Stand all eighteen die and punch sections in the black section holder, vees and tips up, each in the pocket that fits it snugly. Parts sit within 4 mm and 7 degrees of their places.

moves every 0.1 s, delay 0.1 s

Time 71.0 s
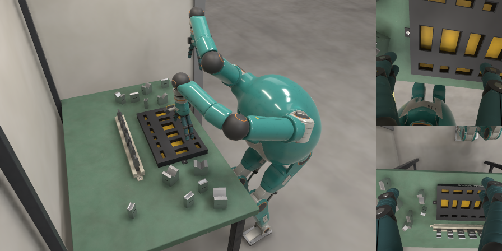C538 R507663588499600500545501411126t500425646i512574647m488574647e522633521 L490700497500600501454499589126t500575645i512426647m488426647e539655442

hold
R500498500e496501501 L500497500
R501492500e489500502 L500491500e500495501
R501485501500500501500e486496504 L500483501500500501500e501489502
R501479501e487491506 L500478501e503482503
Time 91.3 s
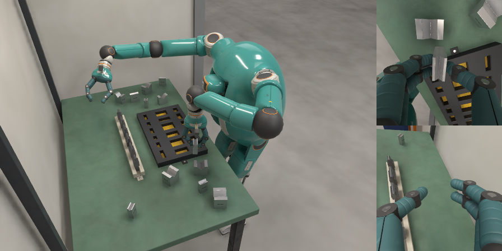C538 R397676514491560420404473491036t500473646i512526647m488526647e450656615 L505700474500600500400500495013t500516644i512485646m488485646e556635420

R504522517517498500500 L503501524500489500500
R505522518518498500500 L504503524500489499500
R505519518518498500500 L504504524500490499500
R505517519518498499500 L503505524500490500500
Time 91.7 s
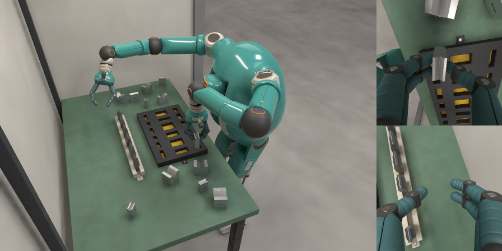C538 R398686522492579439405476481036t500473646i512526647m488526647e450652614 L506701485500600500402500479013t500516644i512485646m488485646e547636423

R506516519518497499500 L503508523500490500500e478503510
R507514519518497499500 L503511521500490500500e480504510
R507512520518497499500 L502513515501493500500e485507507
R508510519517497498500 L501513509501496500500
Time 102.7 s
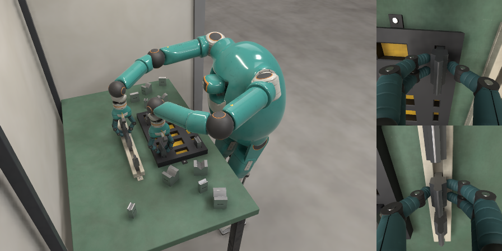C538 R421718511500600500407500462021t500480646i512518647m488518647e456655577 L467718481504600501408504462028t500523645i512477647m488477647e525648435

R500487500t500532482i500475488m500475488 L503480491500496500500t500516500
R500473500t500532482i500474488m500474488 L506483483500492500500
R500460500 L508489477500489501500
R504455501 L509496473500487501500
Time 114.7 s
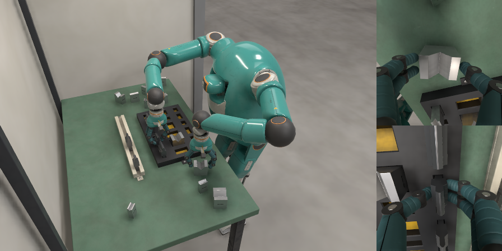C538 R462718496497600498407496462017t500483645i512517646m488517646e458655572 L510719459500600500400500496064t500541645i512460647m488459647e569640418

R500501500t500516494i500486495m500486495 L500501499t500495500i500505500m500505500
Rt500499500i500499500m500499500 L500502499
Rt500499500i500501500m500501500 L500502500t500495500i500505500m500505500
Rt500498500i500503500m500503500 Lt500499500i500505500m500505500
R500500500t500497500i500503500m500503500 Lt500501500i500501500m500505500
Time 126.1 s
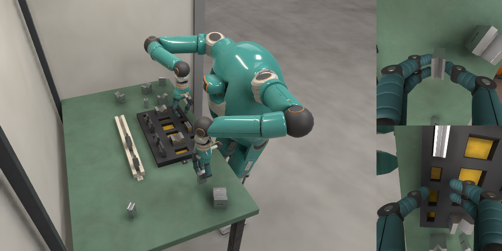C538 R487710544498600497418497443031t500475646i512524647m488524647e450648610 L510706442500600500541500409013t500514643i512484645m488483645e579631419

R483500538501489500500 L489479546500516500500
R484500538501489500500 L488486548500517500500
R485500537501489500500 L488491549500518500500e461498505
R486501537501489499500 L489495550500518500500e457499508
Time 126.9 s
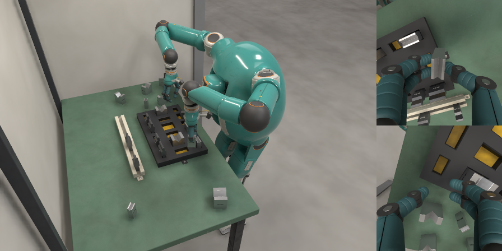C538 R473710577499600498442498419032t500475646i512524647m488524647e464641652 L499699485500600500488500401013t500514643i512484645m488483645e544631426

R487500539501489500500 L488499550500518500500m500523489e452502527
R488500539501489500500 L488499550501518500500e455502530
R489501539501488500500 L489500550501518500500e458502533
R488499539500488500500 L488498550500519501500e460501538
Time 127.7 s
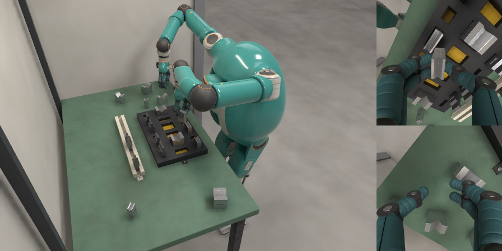C538 R463710609500600499470499404032t500475646i512524647m488524647e490629674 L489699527500600500439500421013t500514643i512484645m488483645e511632453

R491501540500488500500 L488500551500518501500
R491500539500488500500 L488502550501518501500
R492501539501489500500 L488504549501518500500
R492502540501489500500 L488507548500518500500
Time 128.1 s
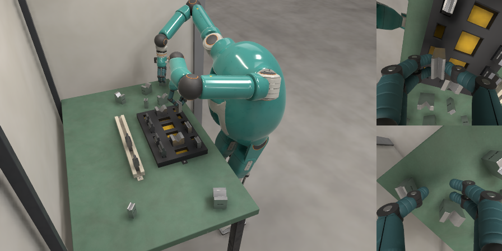C538 R458710629500600499489499401032t500474646i512524647m488524647e505621679 L482700552501600500417501444013t500514643i512484645m488483645e498635479

R493503538501489500500 L489511546500517501500
R495505532501491500500 L492516535501513501500
R496506522501494500500 L495517521501508500500
R498504510500497500500 L497511509
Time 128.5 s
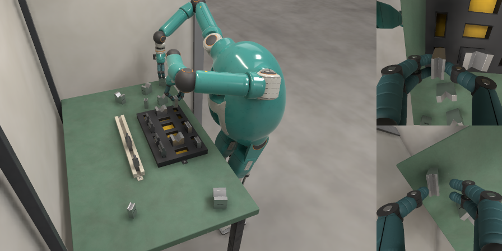C538 R455712643501600500503500400032t500474646i512524647m488524647e510618679 L479707568501600500408501461013t500514643i512483645m488483645e496640495

R499501503
hold
L501499499500500501500
hold
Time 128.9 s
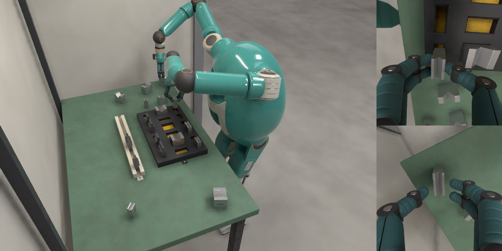C538 R455713644501600500503500400032t500474646i512524647m488524647e510618679 L479708569500600500408500462013t500514643i512483645m488483645e495640496

hold
hold
hold
R501503500501500501500t500503499i500498500m500498500 L499506499501500497500
R501507500t500511497i500492498m500492498 L498513499502501494500
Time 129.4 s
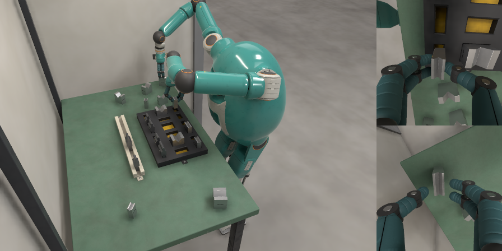C538 R455713644500600500503500400032t500475646i512524647m488524647e510618679 L479708569500600500408500462013t500514643i512483645m488483645e495640496

R501512500t500504499i500497499m500497499 L499515499
R500514500t500511497i500492498m500491498 L500513500
R500513500t500496501i500502501m500502501 L500513501500500500500
R500510500 L500513501
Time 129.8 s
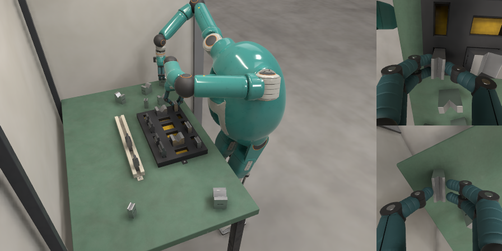C538 R455718644500600501503501400017t500483644i512518645m488518645e508619679 L478715568505600502407505463013t500514643i512484645m488483645e495645495

R500506500t500493502m500504501 L500508500
Rt500497501
hold
R500500500t500501500
Rt500504500i500496500m500496500 L500501500t500481491i500517494m500518493
R500501500t500505500 Lt500493497i500506498m500506498
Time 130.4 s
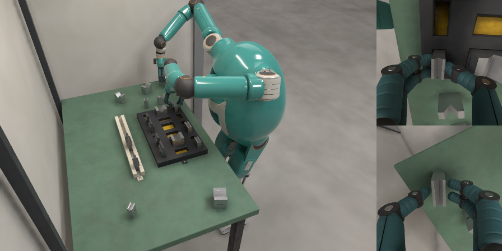C538 R455720644500600501503501400027t500477645i512521646m488521646e507620679 L478717568505600502407506463013t500514643i512483645m488483645e495647496

Rt500505500i500496500m500495500 L500500500t500501500i500499500m500499500
Rt500505500i500496500m500495500 Lt500502500i500498500m500498500
Rt500502500i500496500m500495500 Lt500503500i500497500m500497500
R500500500i500499500m500499500 Lt500504500i500496500m500496500
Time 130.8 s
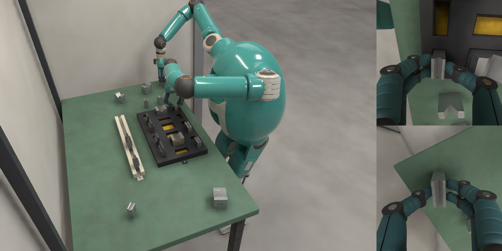C538 R455720644500600501503501400017t500482646i512517647m488517647e507620679 L478717568505600502407506463018t500517643i512481646m488481646e495647496

Rt500513494i500491496m500491496 L500498500t500507501i500494500m500494500
Rt500525487i500482492m500482492 L500488500t500507502i500495501m500495501
R500498500t500532481i500476488m500475488 L499477497t500506502
R500486498t500531482 L494473484i500498501
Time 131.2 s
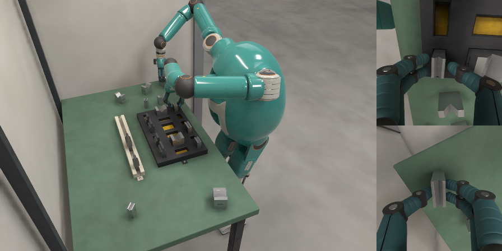C538 R455720644500600500503500400014t500484645i512515646m488515646e507620679 L478714568505600502407505463031t500524644i512476646m488476646e495644495

R500472494500502500500t500530483i500476489 L489474470t500502501m500499500
R502462484500506500500m500475488e512496502 L486481459
R504458472500510500500 L485489455500500500500t500501500
R505464462500514500500 L484494454
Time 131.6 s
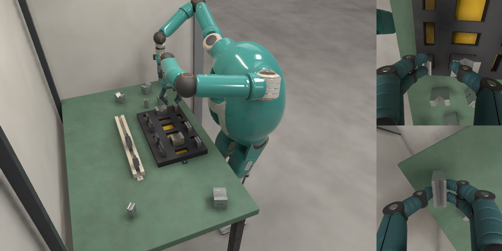C538 R455710641500600500499500400013t500485644i512515646m488515646e511618679 L474705557505600502407505463035t500526646i512474647m488475646e497640485

R507475456500516500500 L483497454499500501500
R508484451499517500500 L483499454
R509489449499518500500 L483499454
R511494449499519500500 L483499454
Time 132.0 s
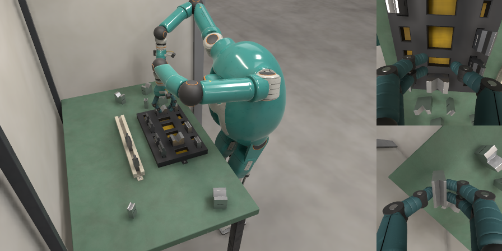C538 R459698619499600500473500404013t500485644i512515646m488515646e500622677 L466703533504600501407504463035t500527645i512474647m488474646e502639466

R512497449499519500500 L484500454499499501500
R513499450499519500500 L484500454
R514499450499520500500e452518471 L483500454
R517499450499520499500e452516464 L483500454500500501500
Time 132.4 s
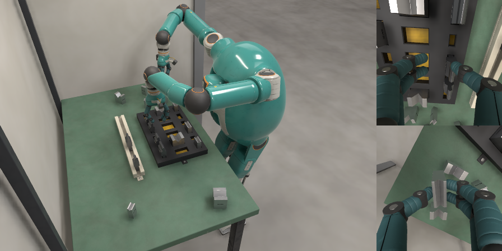C538 R464697600499600500450500414013t500485644i512515646m488515646e485629671 L460703515503600501408503462035t500527645i512474647m488474646e507639457

R517499450499519499500e454515458 L484500454
R519500451499519500500e457513452 L484500454
R520500451499519500500e462510447 L483499454499500501500
R522501452499519499500e467509443 L483502454
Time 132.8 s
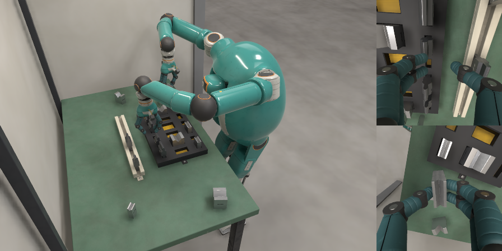C538 R472697578499600500427500432013t500485644i512515646m488515646e465636652 L452703495502600501408502462035t500527645i512474647m488474646e512640449

R522502453499520500500e473507441 L483500454
R520510458500518500500e479509444 L484503454500500501500
R518517465500514500500 L484503455
R511523479499509500500 L486505464499500501500
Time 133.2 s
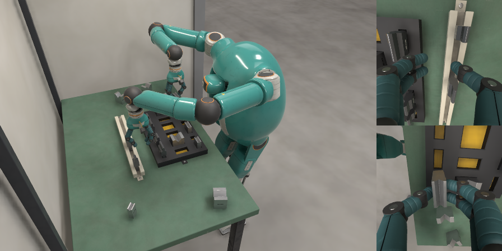C538 R482699558500600501411500455013t500485644i512515646m488515646e453640626 L445704474501600501408501462035t500527645i512474647m488474646e514642446

R503524494 L490506475
R500516501 L495505488
hold
hold
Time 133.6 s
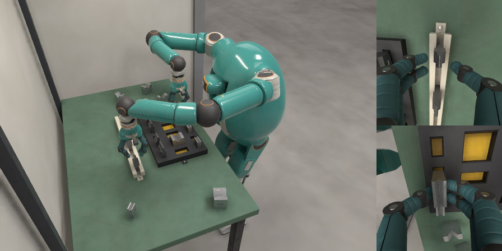C538 R485709552500600500408500462013t500485644i512515646m488515646e451647619 L441706462501600500408501462035t500527645i512474647m488474646e514644446

hold
R501506500500500501500 L500505500500499501500i500501500
R501512501500500502500 L500511501t500494499i500505499m500505499
R501514501t500529484i500475488 L501517500t500498500i500502500m500502500
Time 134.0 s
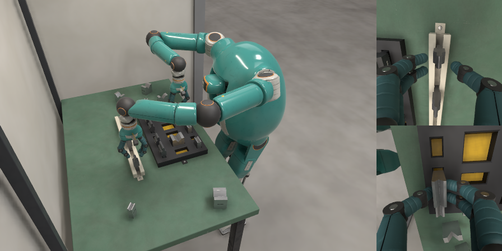C538 R485710552499600500408499462013t500485644i512515646m488515646e451647619 L441707462500600500408500461035t500527645i512474647m488474646e514644446

R500513500 L500519500t500491498i500507498m500507499
R500513500 L500519500t500501500i500499500m500500501
R500512500 L500515500t500502501
R500507500 L500508500i500497501
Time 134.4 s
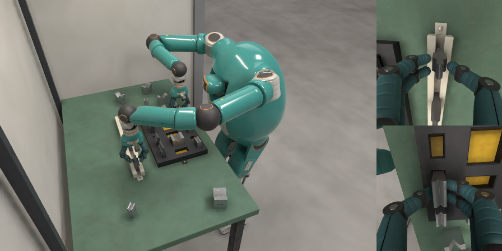C538 R485717553498600500408498462013t500485644i512515646m488515646e451652618 L441715462500600500408500461024t500521644i512479646m488479646e514648446

hold
Lm500499500
R500500500
R500501500t500522489i500481492m500480491 L500501501t500495500i500504500m500505500
R500500500t500508497i500493498m500493498 L500502501i500505500
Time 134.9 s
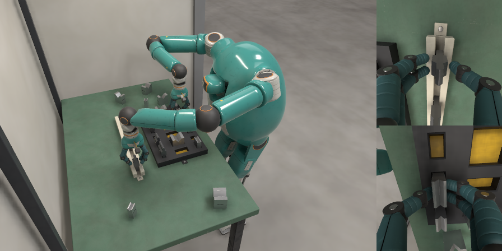C538 R485718553498600500408498462013t500485644i512515646m488515646e451653618 L441717462499600500408500461031t500525646i512477647m488477647e514649446

Rt500499500i500501500m500501500 L500503501t500494500i500505500m500506500
Rt500498500i500502500m500502500 Lt500494500i500505500m500506500
Rt500497500i500503500m500503500 Lt500500499i500505500m500501500
R500500500t500497500i500504500m500504500 Lt500493498i500504499m500506498
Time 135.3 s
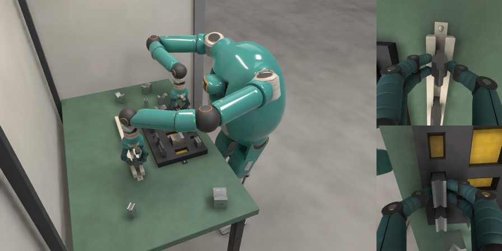C538 R485718553498600500408498462018t500482645i512518646m488518647e451653618 L441718462500600500408500461021t500520646i512482647m488482648e514650446

R500498500t500494500i500506500m500506500 Lt500480492i500513495m500515494
R500491500 L499500500t500469484i500521490m500523489
R500484500t500496501 L499498500t500467481i500524488m500526487
R497478502500501500500 L500487500i500525488m500527487
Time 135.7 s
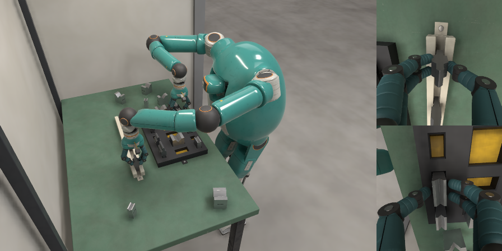C538 R485716553498600500408498462029t500476645i512523646m488523647e451651618 L441718462500600500408500461018t500518645i512483646m488483647e514650446

R492476505500502500500 L500473500t500468482
R483483511500504500500 L500461501
R475492516500506500500 L501454503
R472497518500507499500 L504454511
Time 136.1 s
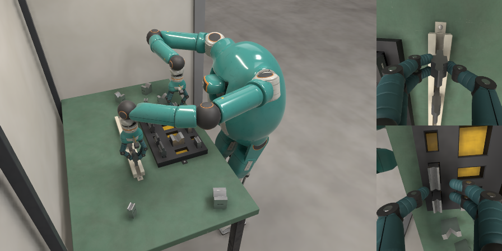C538 R481708555498600500406498465031t500475646i512524646m488524647e452646623 L441708462499600500408499461017t500517645i512483646m488483647e514644445

R472498518500507499500 L507459521
R472499518500507500500 L511469531
R472499518500507500500 L513478539
R472500518500508500500e510493521 L514487544
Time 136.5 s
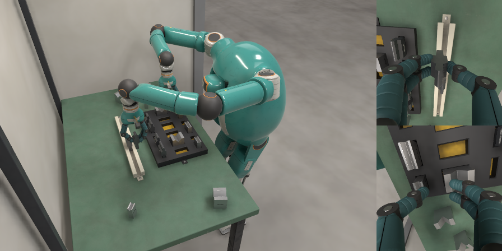C538 R469707563499600500403499475032t500475646i512524646m488524647e456644636 L444690471499600500408499461017t500517645i512483646m488483647e515635446

R472500518500508500500 L515494546
R472500518500507500500 L516498546
R472501518500507500500 L516501545500501499500
R472502518500507500500 L515504545
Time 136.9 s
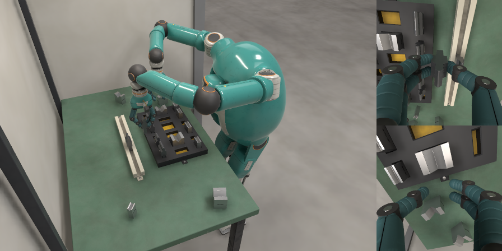C538 R456707570499600500401499487032t500475646i512524646m488524647e460642645 L450687491499600500408499461017t500517645i512483646m488483647e513632449

R472503518500507500500 L514509543
R472505517500507500500 L510523529
R474508516500507500500 L505536514
R481511512500505500500 L502536504
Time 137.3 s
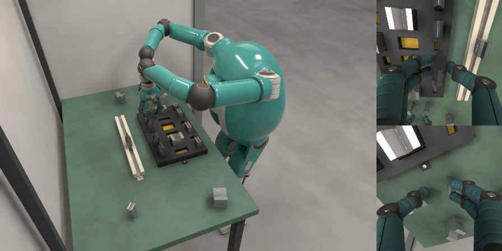C538 R442709579500600500400500499032t500475646i512524646m488524647e463642651 L456694509500600499407500462017t500517645i512483646m488483647e508637455

R488511507500503500500 L500527501e499511499
R495507503 L500515500
R499502501
R500500500
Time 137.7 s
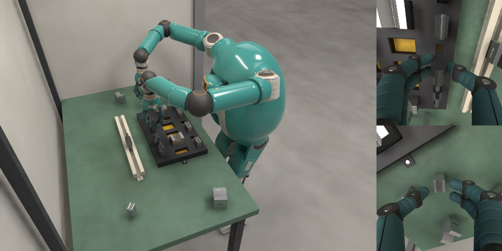C538 R437713581500600500400500503032t500475646i512524646m488524647e463643651 L456705510500600500407500462017t500517645i512483646m488483647e508640455

hold
hold
hold
R500503500t500503499i500499500m500498500 L500509500501500499500
R500507500501501501500t500511497i500493498m500492498 L500518500501499498500
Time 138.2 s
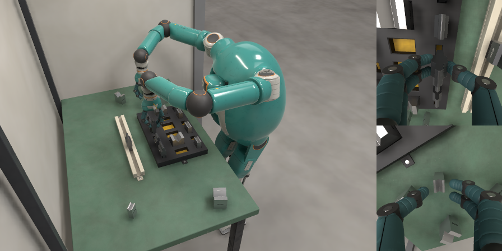C538 R437713581500600500400500503031t500475646i512524646m488524647e463643651 L456705510500600500407500462017t500517645i512483646m488483647e508640455

R500512500t500504499i500498499m500497499 L500518500
R500514500500500500500t500510497i500492498m500492498 L499513500
R500513500t500496501i500501501m500502501 L500512501
R500510500t500495502 L501512501
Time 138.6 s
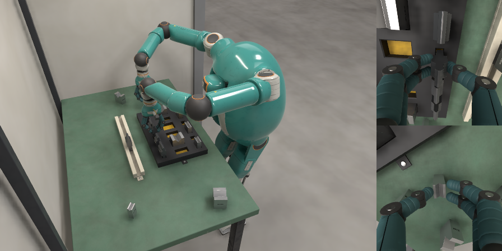C538 R437718581500600500400500504017t500483643i512518645m488518645e463646651 L456713510502600501408502461017t500517645i512483646m488483647e507644456

R500506500t500493503i500503502m500504502 L500512500
Rt500497501i500502501m500502501 L500512500
R500500500m500501500 L500507500
hold
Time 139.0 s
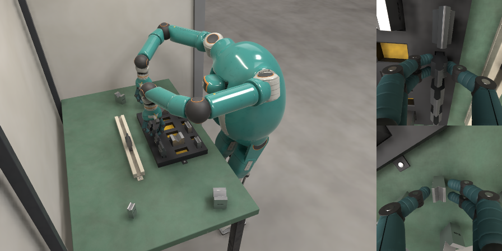C538 R437720581500600500400500503027t500477646i512521647m488521647e462647651 L456718510502600501408502461017t500517645i512483646m488483647e507647456

hold
hold
R499501500t500505500i500495500m500496500 Lt500476488i500520491m500521491
R499502500m500495500 Lt500491497i500507498m500507498
Rt500505500i500495500m500495500 L500500500t500501500i500499500m500499500
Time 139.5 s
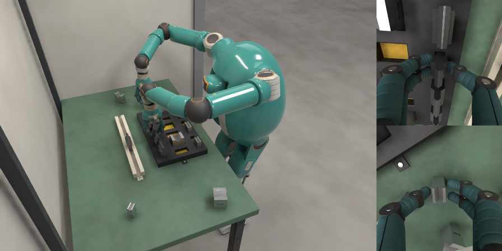C538 R437721581500600500400500503021t500480646i512518647m488519647e462647650 L456718510502600501408502461018t500518645i512483646m488482647e507647456

Rt500505500i500494500m500495500 Lt500502500i500498500m500498500
R500500501t500501500i500494500m500495500 Lt500503500i500497500m500497500
Rt500502499i500499499m500499499 L500498500t500503500i500496500m500496500
Rt500514494i500490496m500491496 L500487500t500512500i500489500m500489500
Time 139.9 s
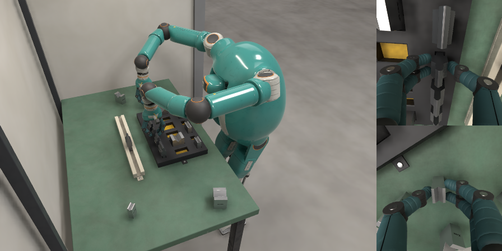C538 R437721582500600500400500504017t500481646i512515647m488516647e462647651 L456718510502600501408502461025t500521645i512479647m488479647e507647456

R500498500t500526487i500482491m500482492 L501475498t500519500i500482500m500481500
R501486498t500533481i500475487m500475488 L508470490500496500500t500519500i500481500m500481500
R504472495500499500500i500474487 L516472480500492500500
R511462487500498500500e499482495 L524480469500488500500t500506500
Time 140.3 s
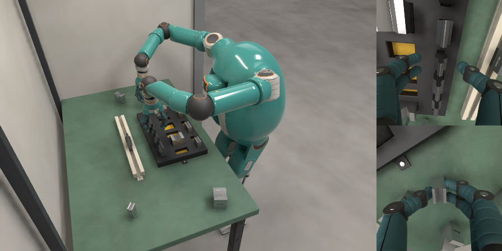C538 R437717581500600500400500503013t500484645i512515646m488515646e463646651 L458707507502600501410502457061t500540646i512462647m488461647e508643454

R519460478500496500500t500530483e495482489 L530491461500486499500
R525466470500495500500e491488482 L532498459500485499500
R530477466500495499500e487494476 L533500459500484499500
R532483463500494500500 L532498459500484500500
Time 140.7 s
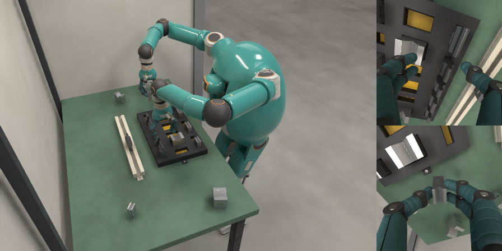C538 R448700569500600500400500496013t500484645i512515646m488515646e459639643 L473703488501600501423501436069t500543646i512458647m488458647e526637435

R534490461500493500500 L532500459500484500500
R535492459500494500500 L532499459500484500500
R535496459500494499500 L532500459500484500500
R535499460500493499500 L532501459500485499500
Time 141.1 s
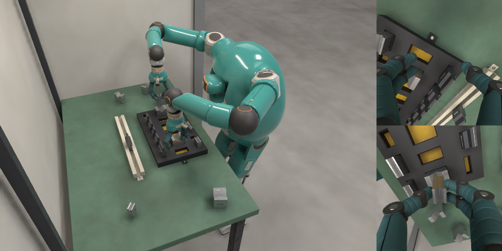C538 R464697552500600500401500486013t500484645i512515646m488515646e453639626 L488703470500600501441501419069t500543646i512458647m488458647e547636423

R535499460500493500500 L532500459500484499500
R535499460499493500500e495498450 L532500459500484500500e549490490
R535500459499493499500e499498449 L532500458499484500500e549489494
R535500460500494499500 L531500459499485500500
